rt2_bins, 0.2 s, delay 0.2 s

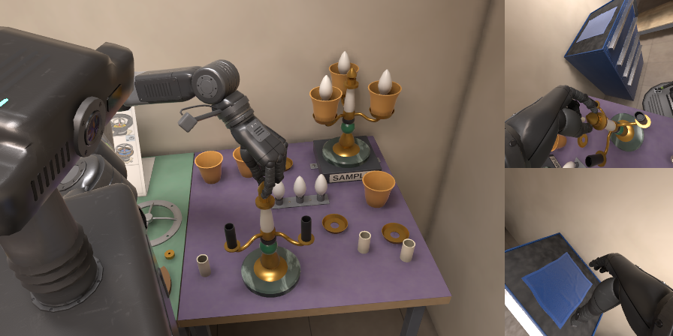R 337 -518 511, 0 0 -100, 100 0 0, 96, tips 15 -12 123, 21 106 124, 4 106 125, -13 107 122, -28 104 102. L 297 272 271, 0 0 -100, -50 86 0, 3, tips 2 -34 125, 29 -59 126, 6 -45 69, -10 -42 61, -21 -40 55. Base. Camera 91 -308 811, 24 74 -62, 93 -37 -8

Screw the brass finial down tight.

0 128 128 128 128 128 128 0 128 128 128 128 128 128 128 128 128 128 128 128 128 128 128 128 128 128 128 128 128 227 132 132 128 124 124 128 128 128 128 128 128 128 128 128 128 128 128 128
